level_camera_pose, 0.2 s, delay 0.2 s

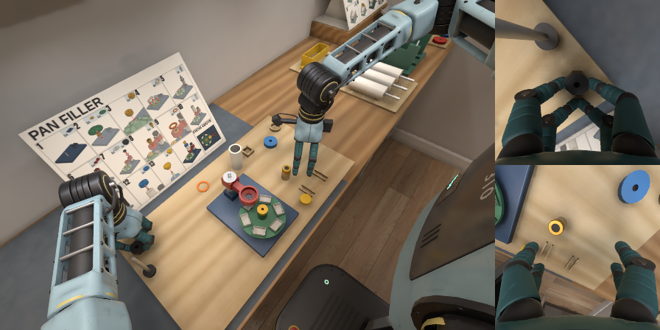R 137 521 438, 0 100 0, 15 0 99, 108, tips 19 -63 132, 19 61 132, -19 61 132, -19 -62 132. L -290 581 219, 0 100 -1, -100 0 -8, 25, tips 18 20 130, 19 -21 131, -19 -3 131, -19 6 130. Base. Camera 608, -3 79 61, 100 3 0
R534630360500600500515500599108t500500500i500500500m500500500r500500500 L427645305500600499400500492025t500500500i500500500m500500500r500500500 B500500500

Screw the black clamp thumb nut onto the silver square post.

R534630360500600500515500599093t500510499i500493500m500492499r500509499 L427644305500600499400500492010t500479492i500533483m500529478r500472479
